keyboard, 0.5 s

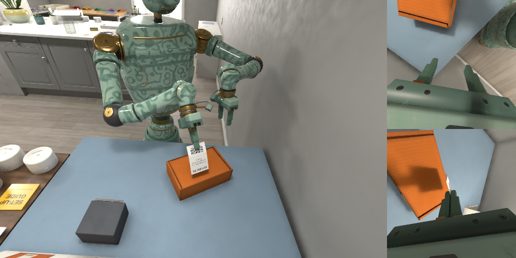R 36 486 505, 26 77 -58, 34 -63 -69, 0. L 174 499 703, 6 99 -10, -44 12 89, 60. Base. Camera 690, 3 63 78, 100 -5 0

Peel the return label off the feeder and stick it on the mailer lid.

R> d2 f1 w1 i1 q1 z5
